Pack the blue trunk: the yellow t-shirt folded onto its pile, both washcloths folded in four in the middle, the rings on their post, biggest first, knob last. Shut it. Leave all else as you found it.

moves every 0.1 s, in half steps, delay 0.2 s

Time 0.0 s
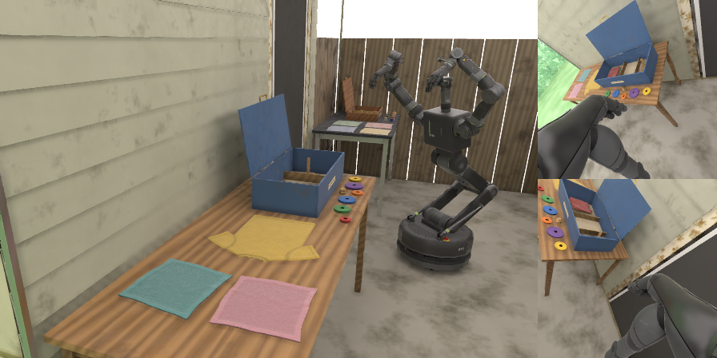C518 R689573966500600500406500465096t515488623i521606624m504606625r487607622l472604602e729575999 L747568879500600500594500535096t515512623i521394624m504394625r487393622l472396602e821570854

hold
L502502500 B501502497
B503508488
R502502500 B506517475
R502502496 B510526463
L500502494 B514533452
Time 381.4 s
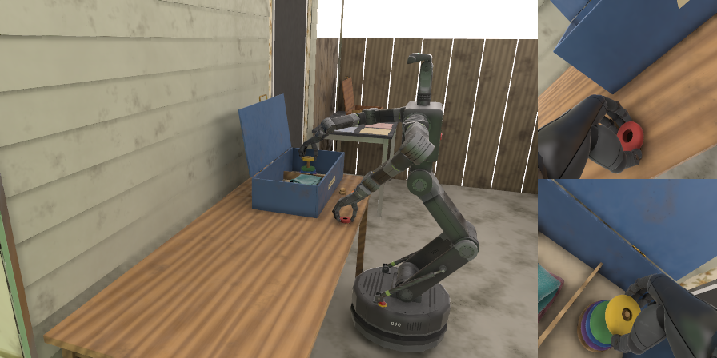C518 R561666850500600500406500535066t514508625i521588626m504590626r487584622l472585609e654608877 L589694694500600500594500465045t515482624i521423625m504422625r487429621l472426609e638595631

R500536500
R500534500
R500522500
Rt501516499
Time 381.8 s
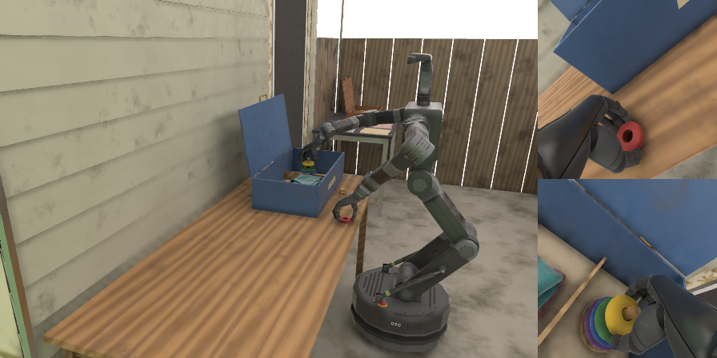C518 R561673850500600500406500535066t514508625i521588626m504590626r487584622l472585609e654611877 L589694694500600500594500465045t515482624i521423625m504422625r487429621l472426609e638595631

hold
hold
Rt501508500i500496500m500496500
Rt499500500i500499500m500499500
Rt500499500i500501500m500501500r500501500l500501500
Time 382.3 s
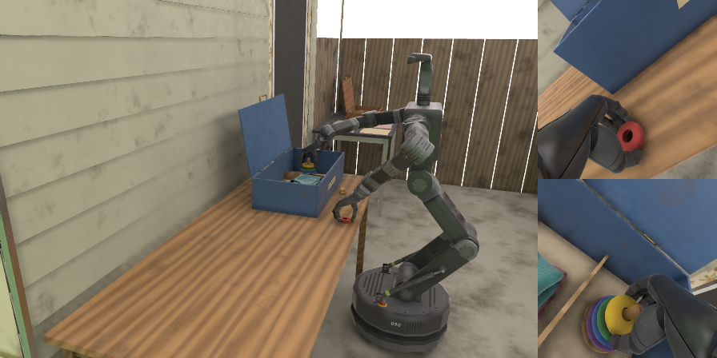C518 R561675849500600500406500535066t514508625i521588626m504590626r487584622l472585609e654612876 L589694694500600500594500465045t515482624i521423625m504422625r487429621l472426609e638595631

Rt500499500i500502500m500502500r500502500
Rt500499500i500503500m500503500r500503500l500503500
Rt500499500
Rt500494500i500504500m500504500r500507500l500505499
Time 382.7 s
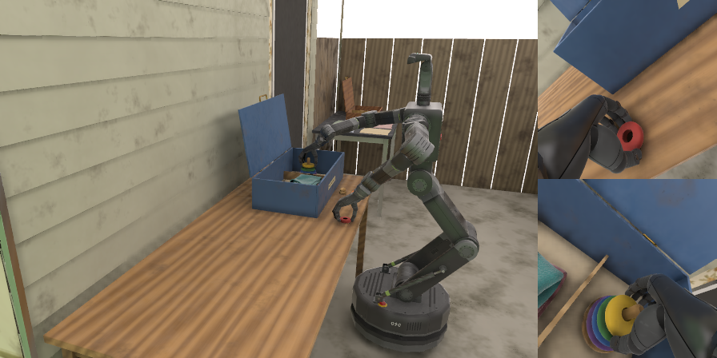C518 R561675850500600500406500535070t514506625i521590626m504591626r487585622l472586609e654612876 L589694694500600500594500465045t515482624i521423625m504422625r487429621l472426609e638595631

Rt500494500i500503500m500502500r500509500l500507497
hold
Rt501497500l500505498
R500496500
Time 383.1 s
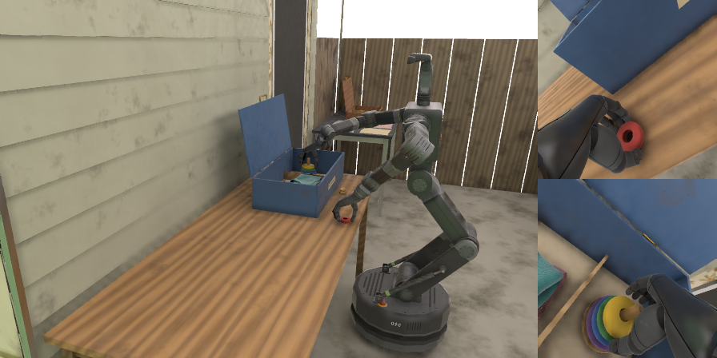C518 R561674850500600500406500535079t514501625i521594626m504595626r487593622l473592608e654612876 L589694694500600500594500465045t515482624i521423625m504422625r487429621l472426609e638595631

R500486500
R500468500
R502452502
R502434500
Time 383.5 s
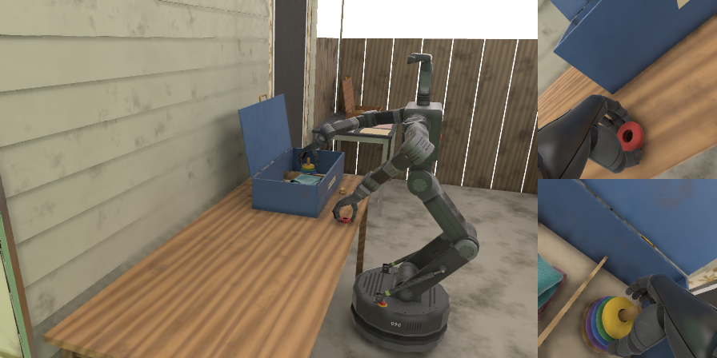C518 R561673849500600500406500535081t515499625i521594626m504595626r487595622l472595607e654612876 L589694694500600500594500465045t515482624i521423625m504422625r487429621l472426609e638595631

R506424496e501460510
R513420487r500499500e501456510
R524430475500500498500t500506500i500497500m500499499
R536444462498500496500t500499500i500501500m500500499l500499500
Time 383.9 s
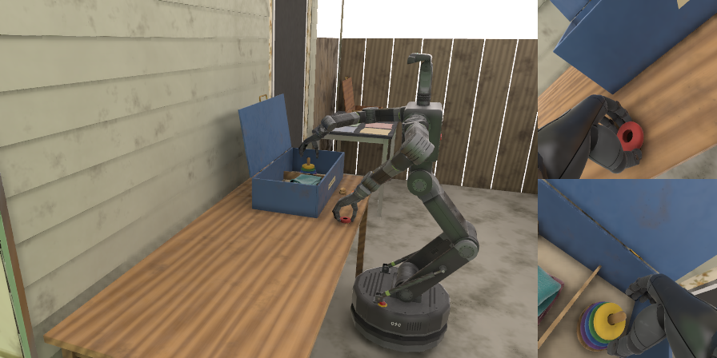C518 R562659849500600500406500535081t515499625i521594626m504595626r487595622l472595607e655607878 L589694694500600500594500465045t515482624i521423625m504422625r487429621l472426609e638596631

R549452449t500505500i500497500m500499499
R558464441498500494500t500499500i500500499r500499500
R558474437498500494500i500499500m500499501 Lt502488499i499508499m501505499
R554482437496500494500i500501500e494488496
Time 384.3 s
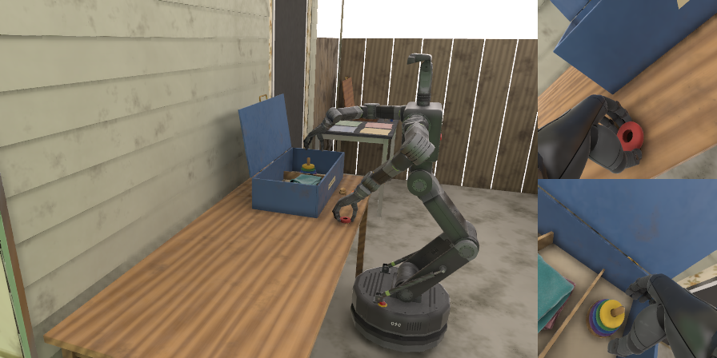C518 R569648841502600499406502535077t515501625i521593626m504594625r487595622l473592608e656601880 L589694694500600500594500465045t515482624i521423625m504422625r487429621l472426609e639596631

R552488433496500494500e489488491
R552492433498500492500i500498500r500499500e483490487
R550494431498500492500t500505500i500496500m500498499e477494483 Lt501489498i499507499
R550494429496500494500t500499500i500499500m500500499e475494480 Lt500490498m500504499
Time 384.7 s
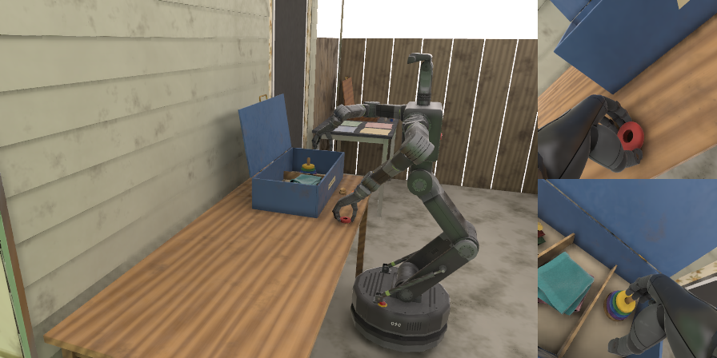C518 R580644828505600498407506535077t515501625i521593625m504593626r487594622l473591608e655598879 L589694694500600500594500465045t516482625i521423625m505422625r487429621l472426609e638595631

R552496429496500494500t500505500i500498500m500498499 Li499506499
R554500431496500492500t500498499i500502500m500501500
R554502431496500492500i500502500 Lt500487498i500508499
R556508431496500492500 Lt501486498m500505499
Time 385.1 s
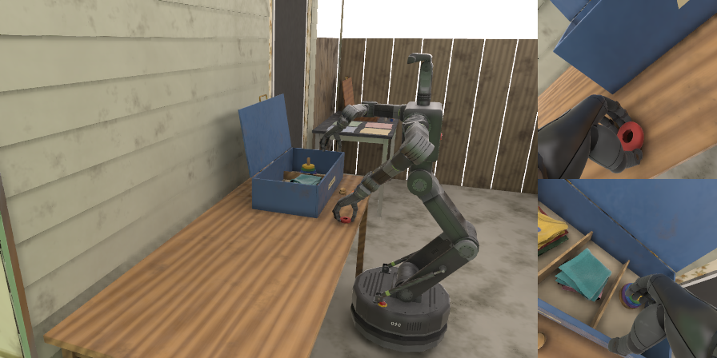C518 R590643814510599496407510535073t515503625i521590625m504592625r487593621l473591608e651597876 L589694694500600500594500465045t516483624i520423625m504422625r487429621l472426609e638595631

R558512431496498492500 Lt501485498i500509499
R558516433496498492500e466506462 Lt501486498
R556520437498500492500e466506462
R551526445498500494500
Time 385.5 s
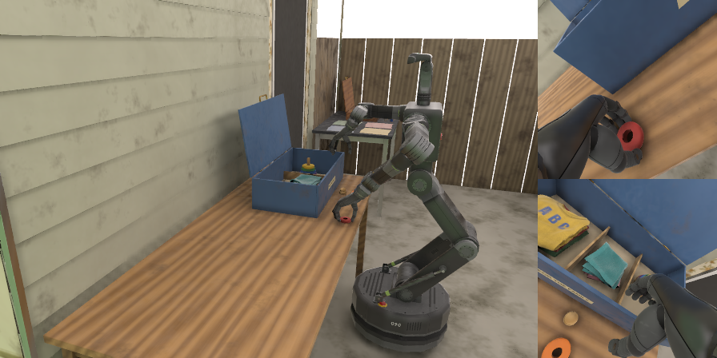C518 R601644800515599494408516535076t515501624i521592625m504593625r487593621l473591608e644599870 L589694694500600500594500465045t516482624i521423625m504422625r487429621l472426609e638595631

R547534453500500498500e474518466 Lt500488498i500508499
R545550459500500504500e476506466 Lt500489498i500507499m501504499
R540566464502500508500e476508462
R536578470503500510500
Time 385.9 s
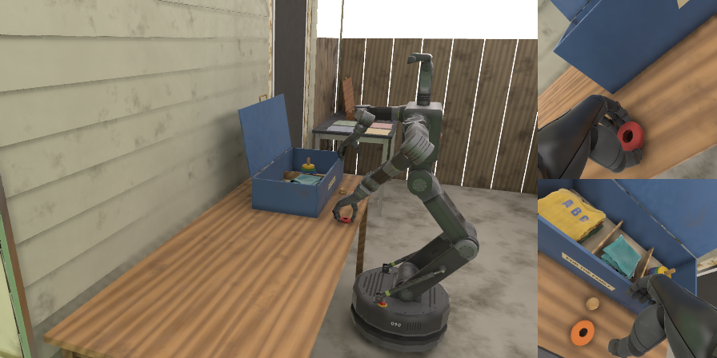C518 R611650789517598494408519535076t515501624i521592625m504593625r487593621l473591608e638601863 L589694694500600500594500465045t516482624i521423625m504422625r487429621l472426609e638595631

R531584478504500508500
R529584486503500510500 Lt501487498i499508499
R525586491505500512500 Lm500505499
R520582493505500514500e498550474
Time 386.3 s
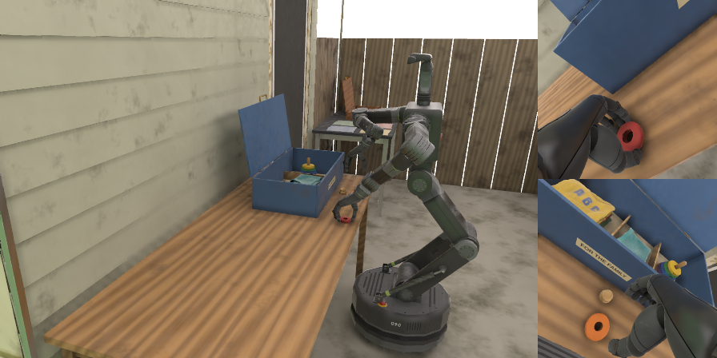C518 R618664784511599496407512535077t515501624i521592625m504593625r487593621l473591608e634606856 L589694694500600500594500465045t515483624i521423625m505422625r487429621l472426609e638595631

R514576495503500512500e503548478
R510562499503500510500e509548487
R508548500504500508500
R504532500
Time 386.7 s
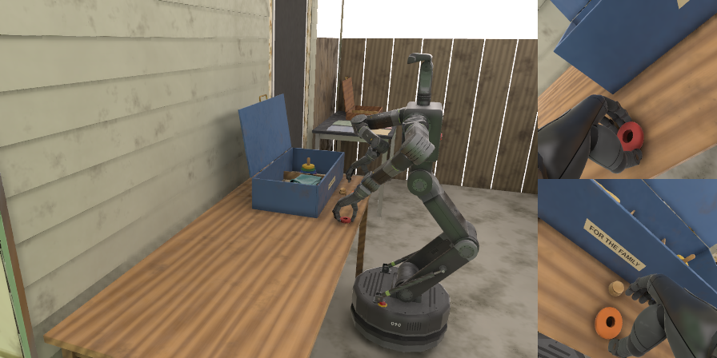C518 R621680782503600499406503535077t515501624i521592625m504593625r487593621l473591608e634616851 L589694694500600500594500465045t515483624i521423625m504422625r487429621l472426609e638595631

hold
R500506502
hold
hold
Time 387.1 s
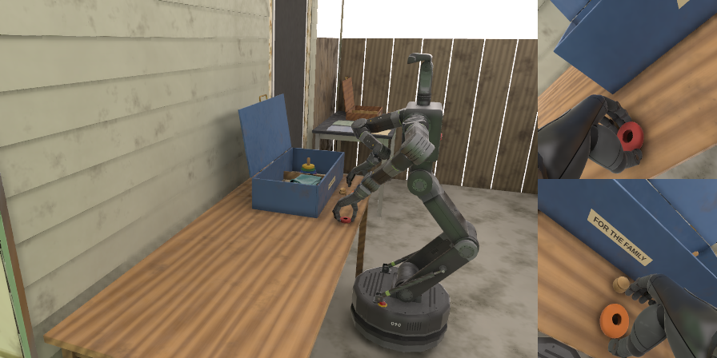C518 R621685782500600500406500535077t515501624i521592625m504593625r487593621l473591608e635622850 L589694694500600500594500465045t515483624i521423625m504422625r487429621l472426609e638595631

hold
R500512502t500501500i500499500m500499500r500499500l499503499
R500526504m500498500r500498500l499502499
R502534504
R502534502t500501500i500498500
R500532502l499502499
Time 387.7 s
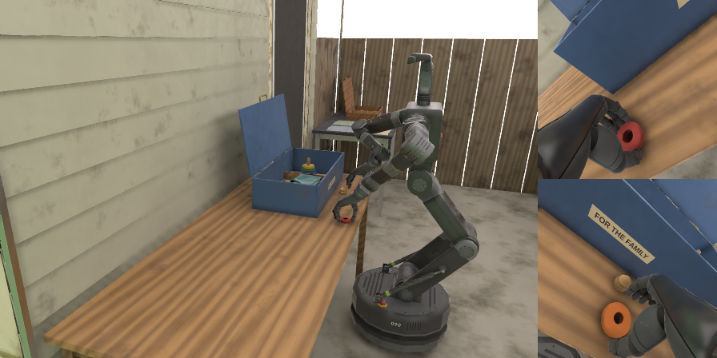C518 R622688782500600500406500535075t515502624i521592625m504592625r488592621l473591608e636623850 L589694694500600500594500465045t515483624i521423625m504422625r487429621l472426609e638595631

R500532502i500499500e502510498
R500520502
hold
R500502502
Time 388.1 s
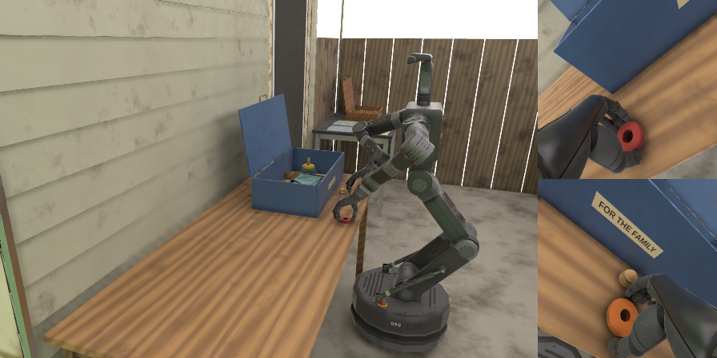C518 R622694782500600500406500535073t515502624i521590625m504591625r488591621l473589609e637626849 L589694694500600500594500465045t515483624i521423625m504422625r487429621l472426609e638595631

Rt500503500i500497500m500497500r500497500l500501500
Rt500507500i500498500m500499500
Rt500503500m500498500r500498500
Ri500499500m500499500r500499500
Rt500501500i500497500m500497500r500497500l500498500
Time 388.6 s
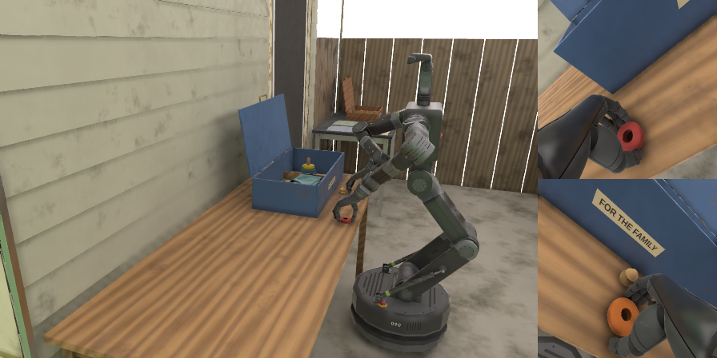C518 R622694782500600500406500535069t515505624i521588625m504589625r488589621l473590609e637626849 L589694694500600500594500465045t515483624i521423625m504422625r487429621l472426609e638596631

Rt500505500i500499500m500499500
Rt500511500i500496500m500498500
Rt500502500i500499500
Rt499500500i500498500m500497500r500497500l500497500
Rt500502500m500499500r500495500l500495500
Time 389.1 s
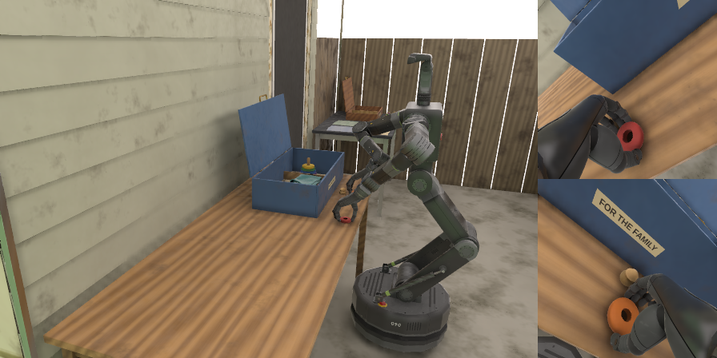C518 R622694782500600500406500535061t515511624i521586625m504587625r488586621l473588609e637626849 L589694694500600500594500465045t515483624i521423625m504422625r487429621l472426609e638596631

Rt500510500i500495500m500498500r500498500l500498500
Rt501517499i500492500m500497500r500497500l500498500
Rt501516498i500491500m500496500
Rt501515498i500490500
